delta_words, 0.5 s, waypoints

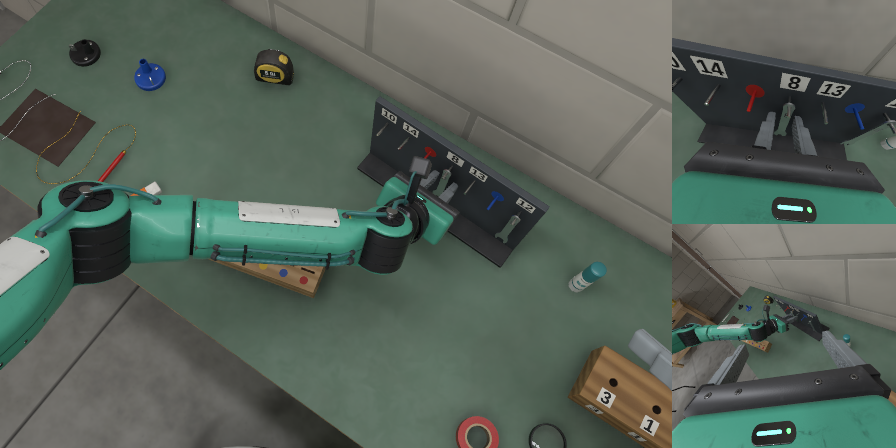R 330 548 105, -39 51 77, 91 34 24, 110. L 171 865 408, 52 55 66, 79 0 -62, 26. Camera 971, 0 93 37, 100 0 0

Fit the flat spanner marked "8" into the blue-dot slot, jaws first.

R right 0 tipaway 0 L right 2 away 3 tipaway 0 close 26
